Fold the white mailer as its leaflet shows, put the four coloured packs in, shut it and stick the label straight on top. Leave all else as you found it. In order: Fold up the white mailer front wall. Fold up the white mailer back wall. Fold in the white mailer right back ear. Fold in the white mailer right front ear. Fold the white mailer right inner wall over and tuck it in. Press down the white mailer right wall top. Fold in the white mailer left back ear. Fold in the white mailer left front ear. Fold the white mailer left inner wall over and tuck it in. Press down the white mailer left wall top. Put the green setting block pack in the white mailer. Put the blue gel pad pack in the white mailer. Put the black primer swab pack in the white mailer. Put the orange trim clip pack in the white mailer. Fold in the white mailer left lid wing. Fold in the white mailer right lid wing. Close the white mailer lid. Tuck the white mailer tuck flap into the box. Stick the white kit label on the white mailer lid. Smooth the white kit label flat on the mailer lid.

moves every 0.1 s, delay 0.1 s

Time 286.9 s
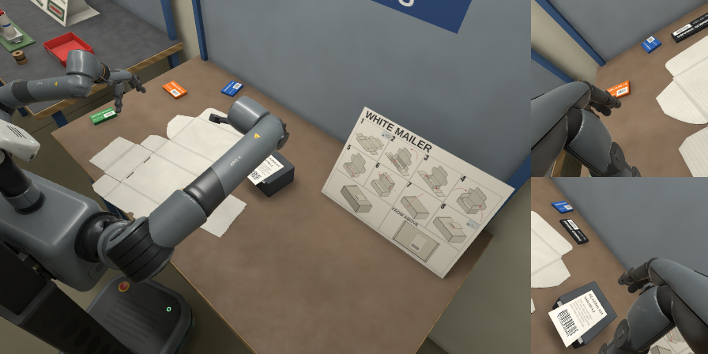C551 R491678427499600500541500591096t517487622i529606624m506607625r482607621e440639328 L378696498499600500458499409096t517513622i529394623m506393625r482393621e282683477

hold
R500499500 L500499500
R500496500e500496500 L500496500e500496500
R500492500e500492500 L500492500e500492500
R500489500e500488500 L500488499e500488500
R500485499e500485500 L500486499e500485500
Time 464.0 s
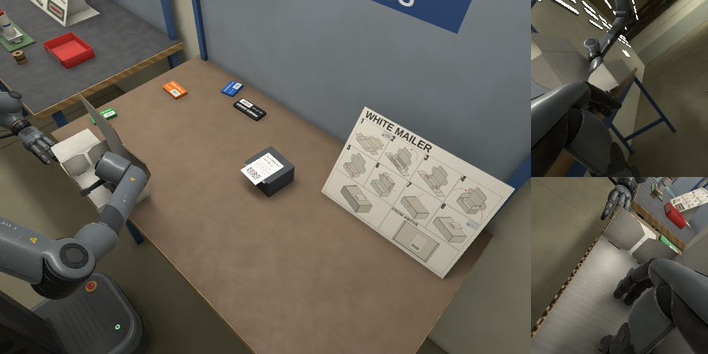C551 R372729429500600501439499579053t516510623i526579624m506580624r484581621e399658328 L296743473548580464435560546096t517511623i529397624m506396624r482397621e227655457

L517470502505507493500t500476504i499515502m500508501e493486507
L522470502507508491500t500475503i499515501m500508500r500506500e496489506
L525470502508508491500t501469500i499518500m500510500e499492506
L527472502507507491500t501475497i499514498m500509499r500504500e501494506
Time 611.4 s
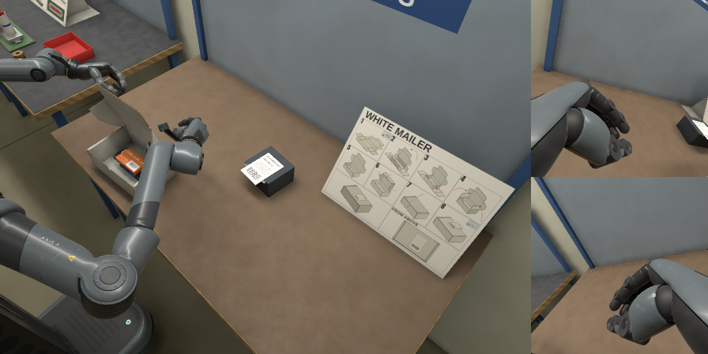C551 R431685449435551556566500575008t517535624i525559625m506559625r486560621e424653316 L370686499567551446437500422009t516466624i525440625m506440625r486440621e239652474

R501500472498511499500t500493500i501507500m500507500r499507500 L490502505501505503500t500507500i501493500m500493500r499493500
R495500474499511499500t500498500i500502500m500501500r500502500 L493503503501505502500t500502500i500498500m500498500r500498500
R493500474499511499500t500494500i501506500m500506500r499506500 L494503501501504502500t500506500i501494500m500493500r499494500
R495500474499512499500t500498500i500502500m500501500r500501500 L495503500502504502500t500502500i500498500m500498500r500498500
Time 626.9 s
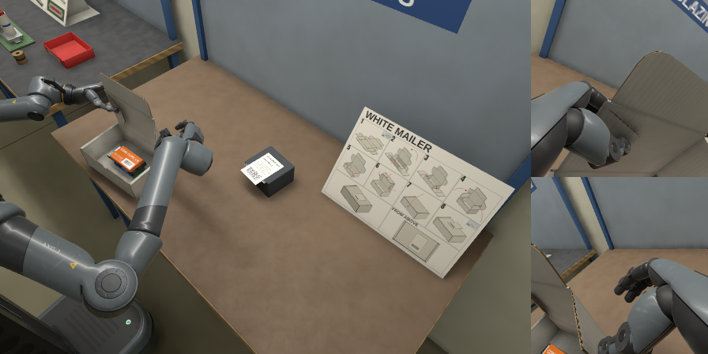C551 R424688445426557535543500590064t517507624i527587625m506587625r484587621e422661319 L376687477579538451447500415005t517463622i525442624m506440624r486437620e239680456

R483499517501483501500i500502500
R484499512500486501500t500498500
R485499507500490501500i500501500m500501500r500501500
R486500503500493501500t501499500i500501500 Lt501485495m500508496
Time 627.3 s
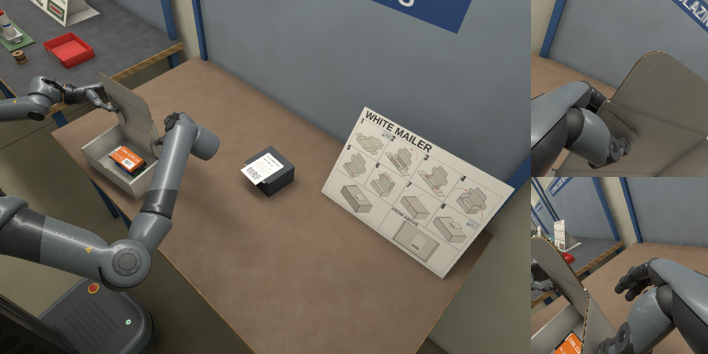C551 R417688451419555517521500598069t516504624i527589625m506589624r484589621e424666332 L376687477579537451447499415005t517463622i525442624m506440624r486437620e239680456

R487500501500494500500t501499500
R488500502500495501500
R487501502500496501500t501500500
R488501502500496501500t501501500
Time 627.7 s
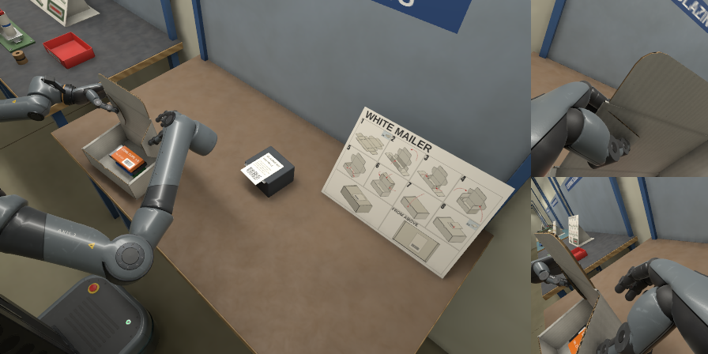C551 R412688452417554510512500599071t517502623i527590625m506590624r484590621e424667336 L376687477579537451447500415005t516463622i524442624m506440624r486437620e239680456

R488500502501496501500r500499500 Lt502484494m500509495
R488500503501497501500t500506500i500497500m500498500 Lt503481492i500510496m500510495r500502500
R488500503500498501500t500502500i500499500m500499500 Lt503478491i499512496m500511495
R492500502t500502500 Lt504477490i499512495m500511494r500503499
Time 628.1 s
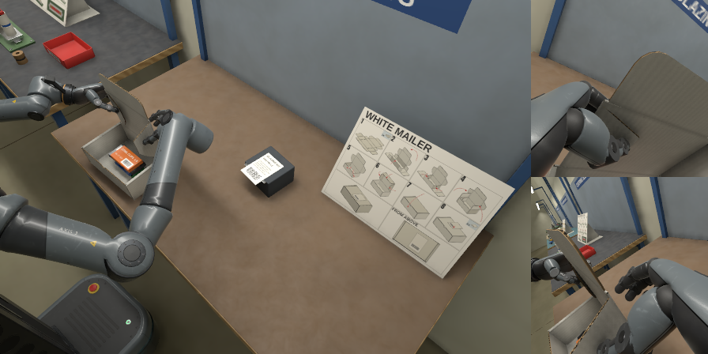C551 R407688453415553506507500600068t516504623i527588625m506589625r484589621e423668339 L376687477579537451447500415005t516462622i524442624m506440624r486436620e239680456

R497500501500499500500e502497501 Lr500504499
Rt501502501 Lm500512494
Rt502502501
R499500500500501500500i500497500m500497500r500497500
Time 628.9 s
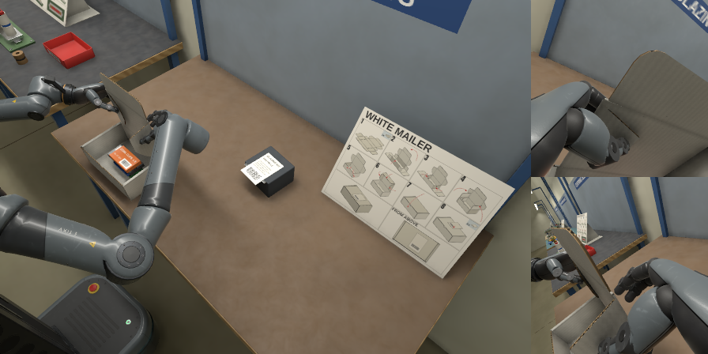C551 R405688452415553508509500600062t516508624i527586625m506587625r484584621e424667337 L376687477579537451447500415005t515462622i524442624m506440624r486437621e239680456

R495500499501507502500t501506500i500496500m500496500r500496500
R495501501500507503500t501506500i500496500m500496500r500496500
R496501502500508503500t501506500i500496500m500496500r500496500
R497500502501509503500t501506500i500496500m500496500r500496500 Lt504478491r500504499
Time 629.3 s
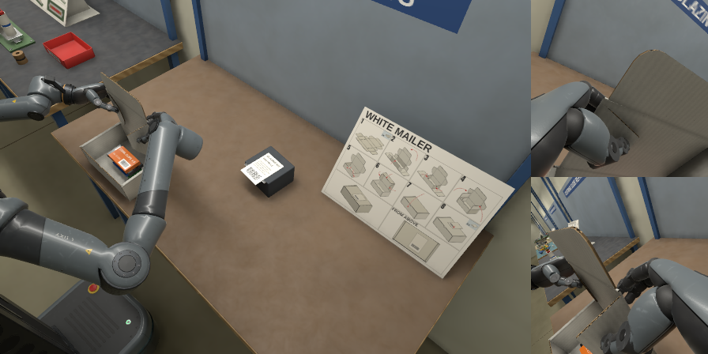C551 R403688451415550515517500598054t516512623i527582625m506583625r484580621e423668332 L376687477579537451447500415005t516462622i525442624m506440624r486437621e239679456

R496500502501510503500t501505500i500496500m500496500r500496500
R496500502501510502500t501505500i500496500m500496500r500497500
R497500502501510502500t502506500i500497500m500497500r500497500
R498500503501510502500t501506500i500497500m500497500r500497500
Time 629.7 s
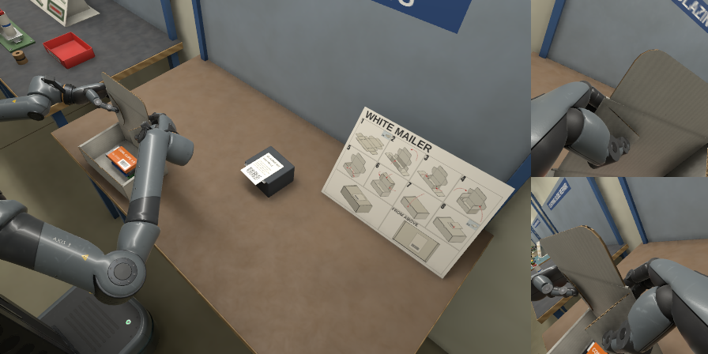C551 R402688453416547528532500595044t516517623i526576625m506578625r485575621e422668327 L376687477579538451447500415005t516462622i525441624m506440624r486438620e239679456

R498501503501510502500t501506499i500496499m500496499r500496500
R498500503501509502500t501507499i500495499m500496499r500496500
R498501503501509502500t501507499i500495500m500496500r500497500
R499500503501509502500t501507499i500496500m500497500r500497500e499497494
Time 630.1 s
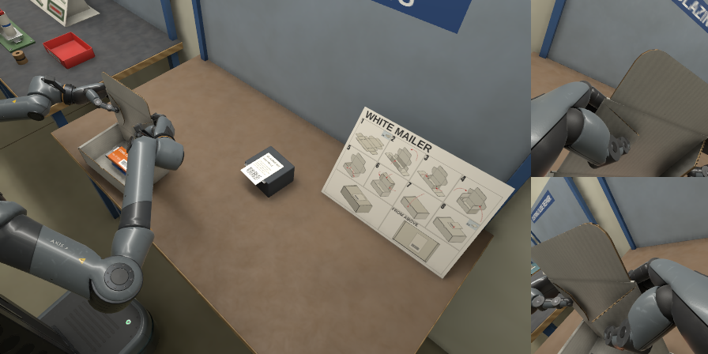C551 R401688455420544540545500589033t516523623i526572624m506573624r485570621e421667324 L376687477579538451447500415005t516462622i525441624m506441624r486439620e239680456

R498500502501509502500t501507499i500496500m500497500r500497500
R498499502501508502500t501508499i500495499m500496500r500497500
R498498503501508502500t501508499i500494499m500496500r500497500e493511497
R499498503501508502500t501508498i499493498m500496499r500497500
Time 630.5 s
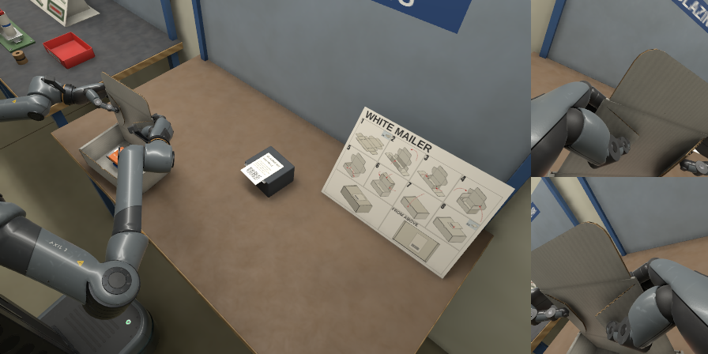C551 R401688456423541549554501584023t516529622i525568624m506570624r486567621e420667321 L376687477579538451447499415004t516462622i525441624m506441624r486439620e239680456

R499498503501508502500t501508498i500493499m500496499r500497500
R500498503500508502500t501508498i500494499m500496499r500497500
R500497503500508502500t501508498i500495499m500496500 Lt502485495i500509497m500510495
R500497503500507502500t501508498i500495499m500496500r500497500 Lt502487496i500508497m500509495
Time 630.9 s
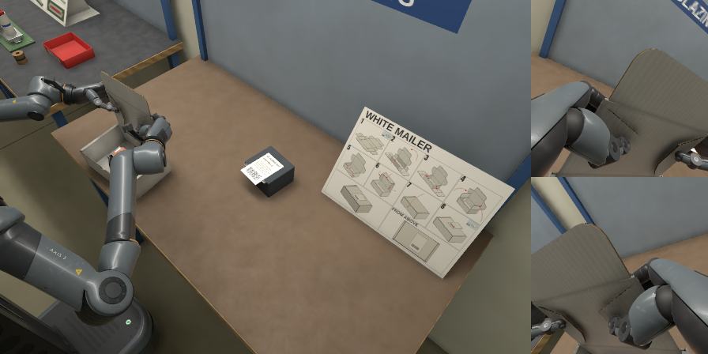C551 R401687457429539559565502576009t517537621i525561623m506564623r486563621e414675320 L376686477579537451447500415005t517462622i525441624m506441624r486439620e239680456

R500498503500506501500t502508498i500494499m500496500r500497499 Li500508497
R500498502500504501500t502509497i499493498m500496499r500496499 Lt502483494i500510497m500510495
R500499501t503511497i499492498m500496499r500495498 Lt502480492i500512496m500510494r500502499
Rt503513496i499492498m500495499 Lt503478490i499513495m500511494
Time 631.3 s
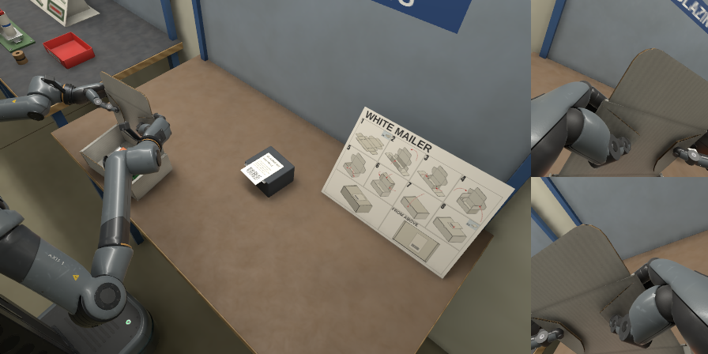C551 R402686458433538564570504571006t516538621i525559623m506561623r486562621e408682321 L376686477579537451447500415005t517462623i525441624m506441624r486440620e239680456

R499500501t503515495i499491497
R499500501t503516494i499490496m500494498 Lt502477491i499514495m500512494
Rt503517493i499489496m500493497 Lt502478491
Rt504518493i499488496
Rt504519493
Rt504520492m500493497
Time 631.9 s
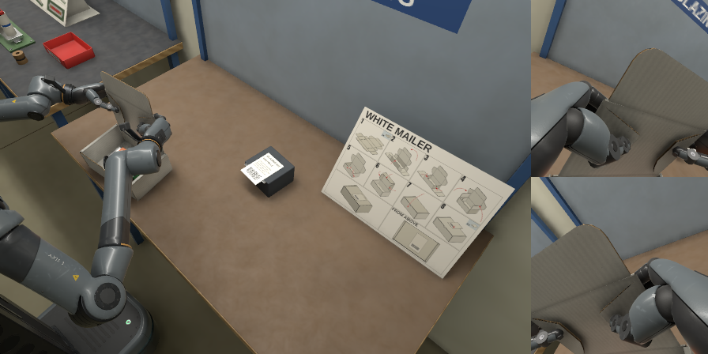C551 R402686458433537564570504571005t516538621i525559624m506561624r486562621e408683321 L376687477579537451447499415004t517462622i525441624m506441624r486440620e239680456

Ri499487495m500492497r500495498
Rt505521491
hold
R500499500
R500500500500499499500t503517493i499489496m500494497r500496499 L500500499
R501500500500496499500t501506498i500496499m500498499r500499500
R503500501500492499500t500499500i500501500m500501500r500501500e525472501
R504500501500489498500t500499500i500501500m500501500r500502500 Lt501481492i499513495
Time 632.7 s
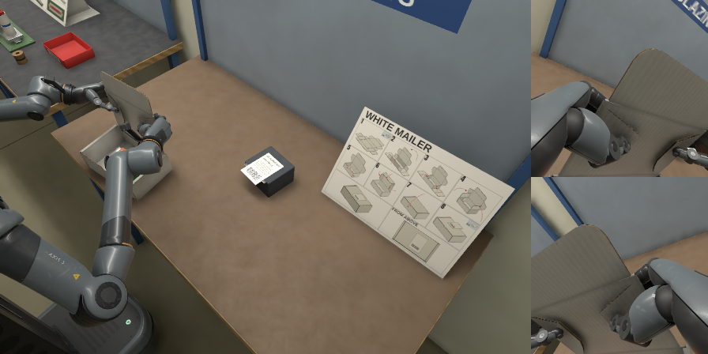C551 R402687458432538562568503573006t516538621i525559624m506561624r486562621e410681321 L376687477579537451447499415004t517462622i525441624m506441624r486440620e239680456

R506501501500488498500t500499500i500502500m500502500r500503500 Lt501485495i500510496m500510495r500501500
R507501500500488498500t500498500i500502500m500503500r500503500 Lt501486495
R507500499499488497500t500494500i501506500m500506500r500505500
R505499499499488497500t501486501i501513500m500511500r499510500 Li500509497m500509496
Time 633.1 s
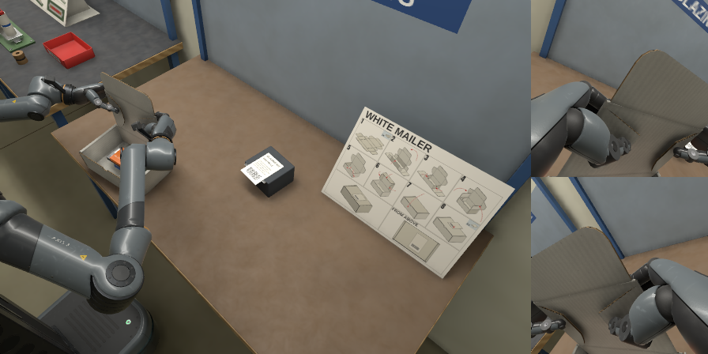C551 R403687459423539550555501584012t515534622i525562624m506563624r486565621e423663324 L376687477579537451447499415005t517463623i525442624m506442623r486440620e239680456

R503499499500487498500t502478500i502519499m500515500r499512500
R502499499499487498500t502474500i502517500m500516500r499513500 Lt501483494i500510497
R502499499499488498500t502478499i501509500r499510500 Lt501484494i500509497
R502499498499489498500t501485499 Li500509497
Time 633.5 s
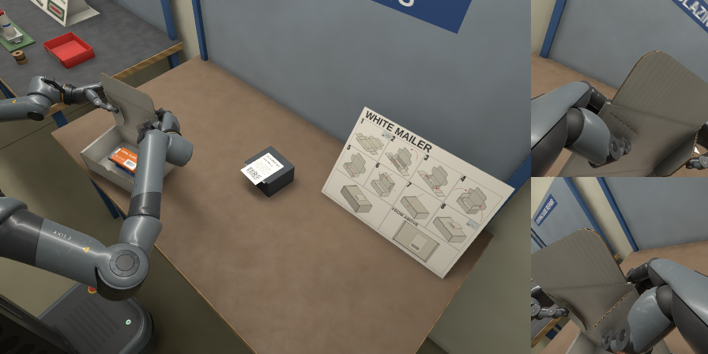C551 R405687458416542535539500592052t517512623i527581624m506579624r485578621e424663329 L376687477579537451447499415005t517463623i525442624m506442624r486441620e239680456

R501499498499489498500t501493499 Lm500508495
R501499498499489497500t500503500
R502499498500489497500t499510501
R502500498500489498500t499510501
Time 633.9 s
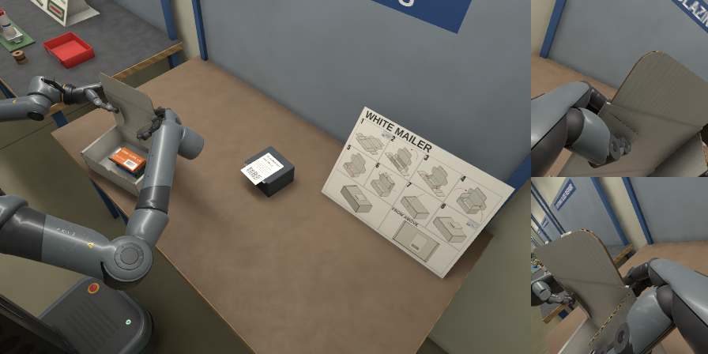C551 R405687456413545521523500597069t518499622i527584624m506584624r484584621e425665335 L376687477579537451447499415005t516463623i525442624m506442623r486441620e239680456

R503499499499489498500t499507501
R504499498499491497500t500505501
R505500497499492497500t500502500i500499500
R508501494500496497500t500502500m500499500
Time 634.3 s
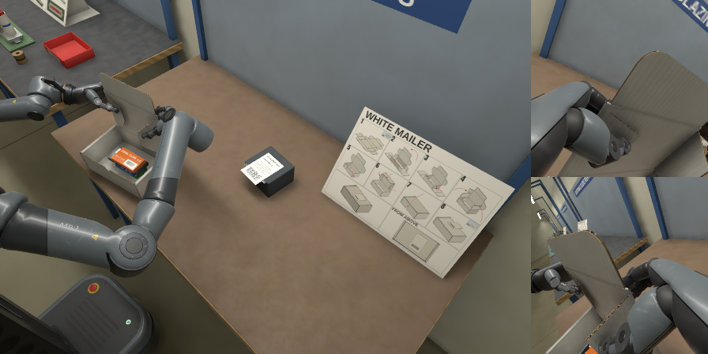C551 R407686455413548507508500600060t517508623i527584624m506584624r484584621e425665341 L376687477579537451447499415005t516463623i525442624m506442623r486441620e239680456

R511500493500499497500t500501500
R513499492499503497500
R515497492499506496500t500499500i500501500m500501500
R514491496498508493500
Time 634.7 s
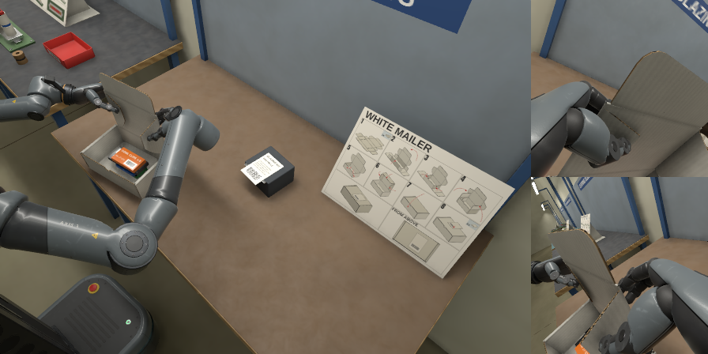C551 R411687453415552505506500600057t517510623i527583624m506584624r484584621e426664340 L376687477579537451447499415005t516463623i525442624m506442623r486441620e239680456

R513485500497510490500t500498500i500502500m500502500r500502500e508478486
R511480504496511488500t500498500e510472489
R510477506495512487500t500498500i500502500m500502500r500502500
R510476507495513486500t500497500i500502500m500502500r500502500
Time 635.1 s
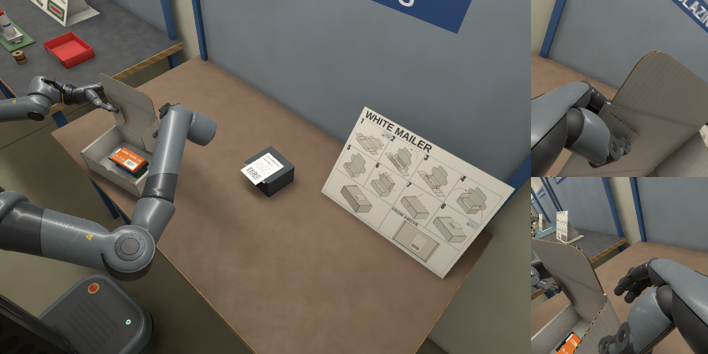C551 R417682453424564514520503598060t517508623i527585624m506585624r484585621e429655335 L376687477579537451447499415005t516463623i525442624m506442623r486441620e239680456

R511476507495513486500t500498500
R510476507496513486500t500497500i500503500m500503500r500503500
R510476508496513486500t500498500m500502500r500502500
R509477509495512486500t500497500i500503500m500503500r500503500
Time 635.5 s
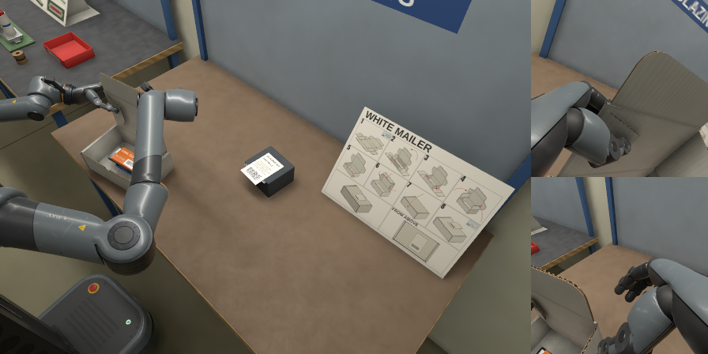C551 R422672456442579521539504592065t517506623i527587624m506588624r484588621e432644333 L376687477579537451447499415005t516463623i525442624m506442623r486441620e239680456

R507478512494511486500t500498500
R504480516494509486500t500496500i500504500m500504500r500504500
R500482521493507485500t500498500i500502500m500502500r500502500
R495483528491504484500t500495500i500504500m500504500r500504500
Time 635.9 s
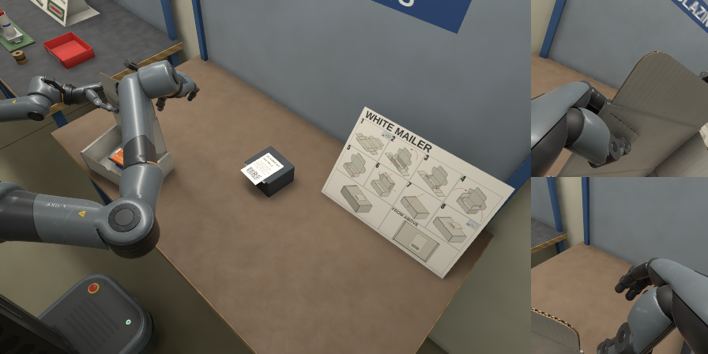C551 R426663461463590522554501584072t517503623i528591624m506591624r483591621e434639340 L376687477579537451447500415005t516463623i525442624m506442623r486441620e239680456

R489485533490502484500t500498500i500502500m500502500r500502500
R481490534491500486500t500496500i500504500m500504500r500504500 L499500501t500484494m500508496
R473496532492500488500
R464502529494500491500e488492545
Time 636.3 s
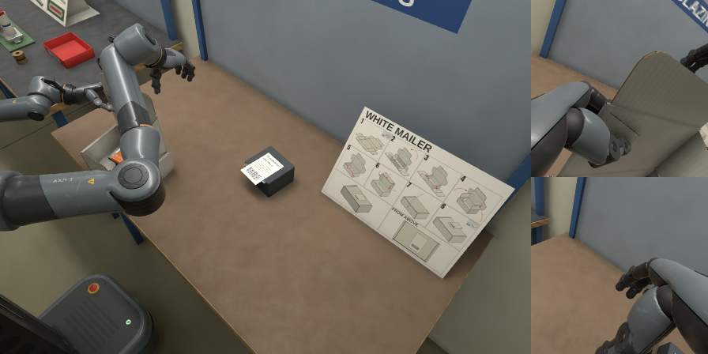C551 R423658474485598510557500582080t516499623i528595625m506595624r483595621e433635361 L376687477579537451447499415005t516463623i525442624m506442623r486441620e239680456

R458506526495500493500
R455508525496500494500
R458508523496500494500
R474505515
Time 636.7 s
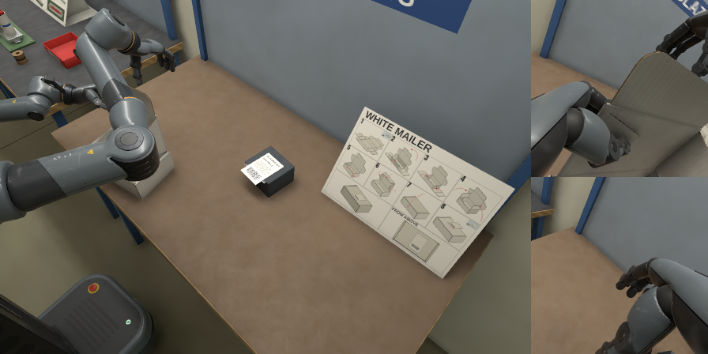C551 R406660485496600502558500582084t516497623i528596625m506597624r483597621e426633380 L376687477579537451447499415005t516463623i525442624m506442623r486440620e239680456

R491502505
R500500499
hold
hold
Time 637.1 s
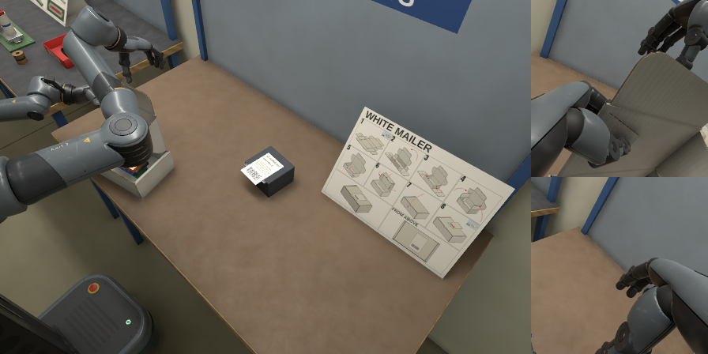C551 R399661489500600500558500582084t516497623i528596625m506597624r483597621e423633387 L376687477579537451447499415005t516463623i524442624m506442623r486440620e239680456

hold
hold
R499500500
hold
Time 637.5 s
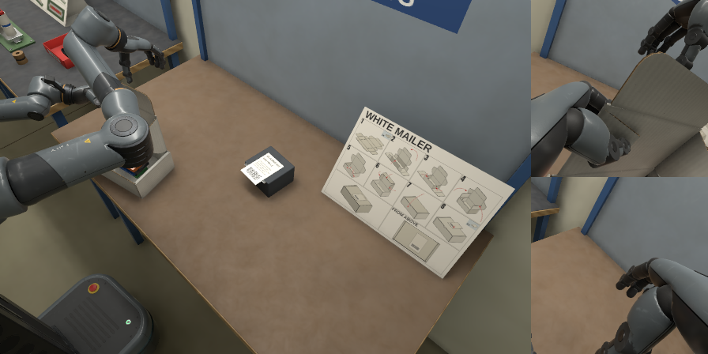C551 R399661489500600500557500582084t516497623i528596625m506597624r483597621e423633387 L376687477579537451447499415005t516463623i524442624m506442623r486440620e239680456

hold
hold
hold
R496499495500498500500
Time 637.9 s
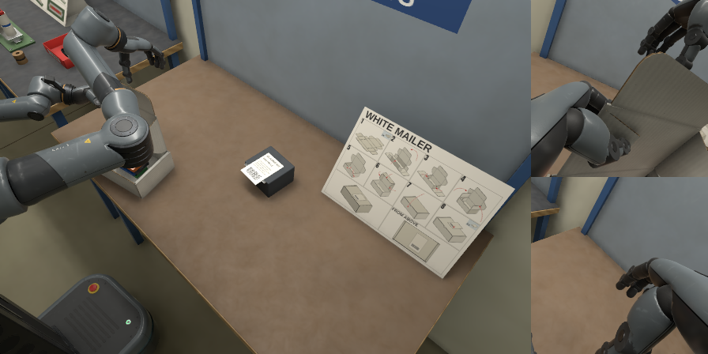C551 R399661489500600500558500582084t516497623i528596625m506597624r483597621e423633387 L376687477579537451447499415005t516463623i524442624m506442623r486440620e239680456

R492499491500496500500
R491500488500496500500 L500499499498500501500
R492500488499497500500 L500499500495500503500
R493500490498498501500 L500500501492500506500
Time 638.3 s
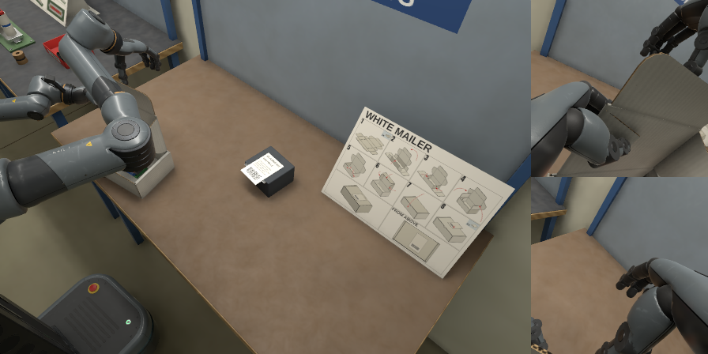C551 R396661485500600500554500584084t516497623i528596625m506597624r483597621e424633385 L376687477578537450447497415005t516463623i524442624m506442623r486440620e239680456

R494501491498499501500 L500500501488500507500t502482493i500509496
R494502491498500501500 L500500501488500507500t503479492i500510496m500509496r500502500
R494503490497500502500 L500499501489500507500t504475490i500510496r500503499
R494504491497500502500 L500499501491500506500t506473489r500505498
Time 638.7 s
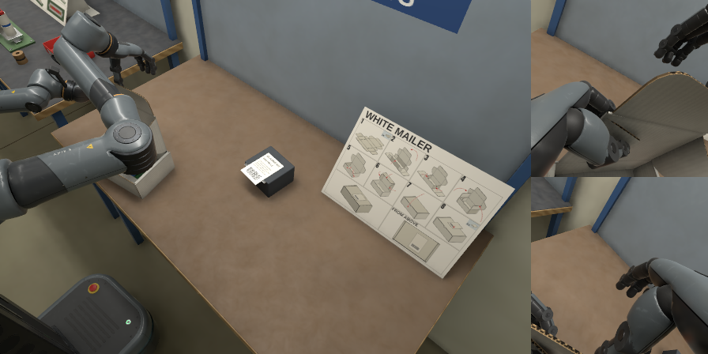C551 R394662481498600497553503585082t517499624i528596625m506597624r483597621e425634383 L376687477575536444448479417005t514465623i524445623m506441623r486437621e240675461

R495505492498500502500e502499496 L500499501493499505500t507472488i500507497m500510495
R497504494 L500499501496499503500i500505498r500506498
R498502497499499500500t500495499 Lt509471488
Lt510471488
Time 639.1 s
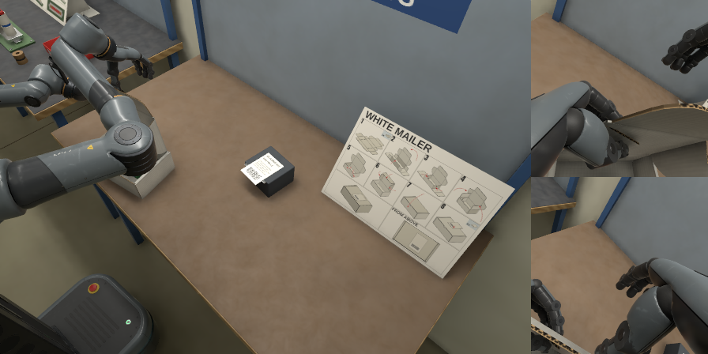C551 R392663478496600495553507585079t517501624i528596625m506597624r483597621e425633382 L376687477573536441450470419005t511466623i524447622m506441623r486435621e241672464

Rt499493499 L500498501499500500500i500504499
Rt499492499 Lt511471487
Rt499492499 Lt511470487
R499501498t499492498 Li500503498
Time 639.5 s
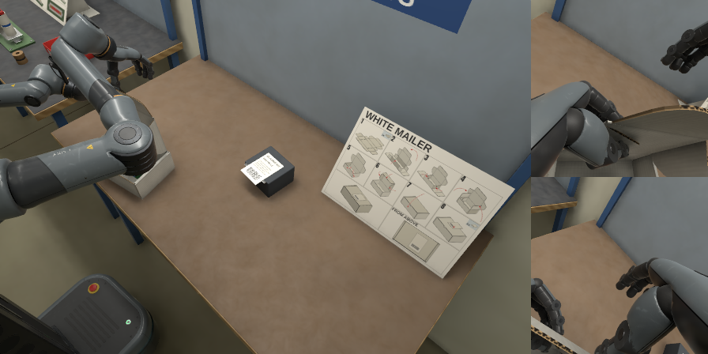C551 R392663479496600494552507585080t517500624i528596625m506597624r483597621e425633382 L376687477573536441449470419005t512466623i524448623m506441623r486435621e241672464

R498501496500500500500t499491498 L500499502498499501500
R497502494500501500500 L500499502497499502500t512470487
R496502493t499490498 Li500502499
R496503492500501500500 L500499502497500502500
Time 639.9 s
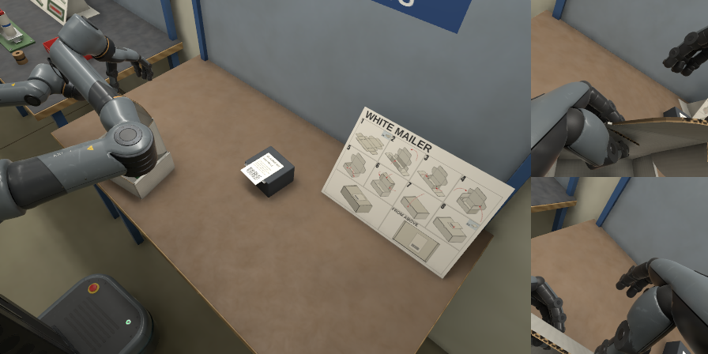C551 R392663477496600494553507584081t517499624i528596625m506597624r483597621e426634382 L376687477572536441450468420006t512467623i524448622m506441623r486435621e241671464

R495505492499500500500t498489498 Lt513470487i500501500
R495506493498500501500 L500499503497499502500
R496508494498500501500t498489497 L500499503t514469487
R496508494498500501500t498489497 Li501500500
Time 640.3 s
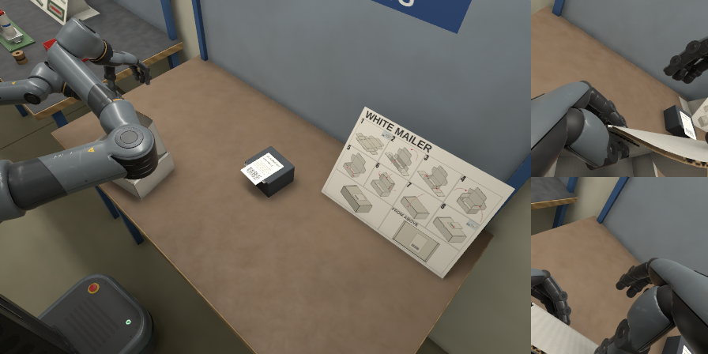C551 R390665475495600493554509584081t517499625i528596625m506597624r483597621e426634381 L376687477571535440450466421006t512467624i524448622m506441623r486434621e241671465

R496508494t498488496 L500499502498499501500t515469487
R496508495499499501500t499489497
R497508495499499501500 L500498502
R497508496 Lt515468486r500507497
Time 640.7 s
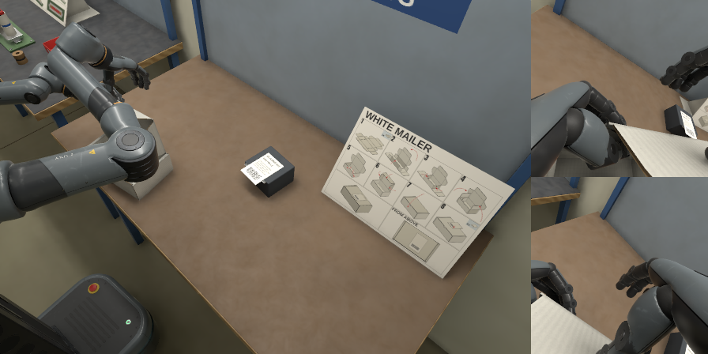C551 R389667473493599491554511584085t516495623i528596625m506597624r483597621e426636380 L376687477571535439450465421006t513467624i524448622m506441623r486435621e241671465

R498505497499500500500 Lr500507497
Rt500495499 Lt514468486r500506498
Rt500497499 Lt513469486r500505498
Rt501500500 Li500503499r500505498
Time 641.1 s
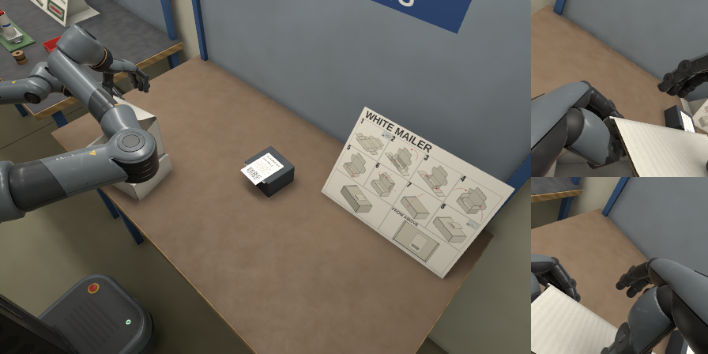C551 R389669472493599489554513583090t516491622i528596625m506597624r483597621e426637380 L376687477571535439450465421006t515465623i524446623m506441623r486436620e241670465

Rt501501500 Li500504499r500505498
Rt501502500
Rt502503501
Rt502504501
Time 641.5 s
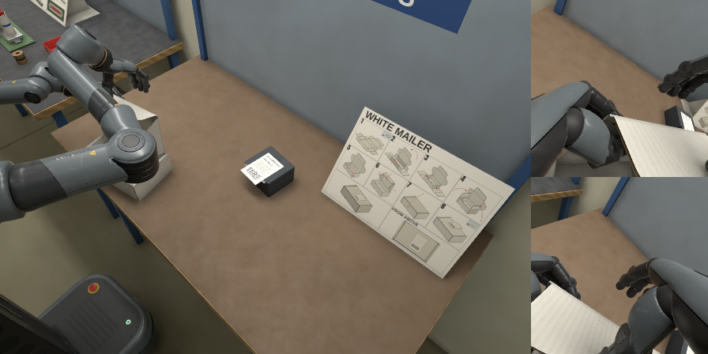C551 R389669472493599489553513584087t516493622i528596625m506597624r483597621e426637380 L376687477572535440450465421005t516465623i524445623m506441624r486436620e241670465

Rt502504501
Rt502504501
Rt502504501
hold
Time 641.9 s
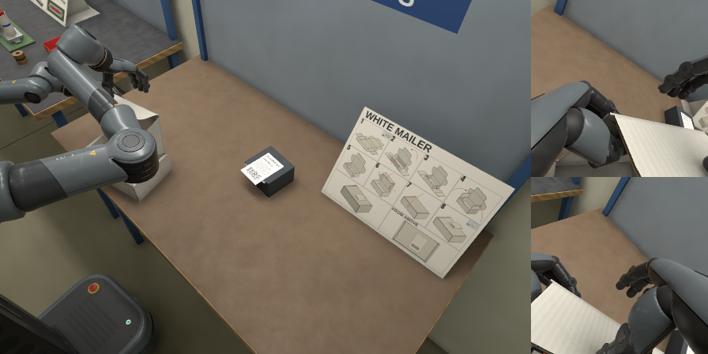C551 R388669472493599489553513584084t516496623i528596625m506597624r483597621e426637380 L376687477572535440451465421005t516464623i524444624m506441624r486436620e241670465

Rt502503501 Lt511472487i500506498r500504499
hold
R499502500
R498503498500499500500 L499499498502500499500
R497505496500498500500 L498499495504500497500
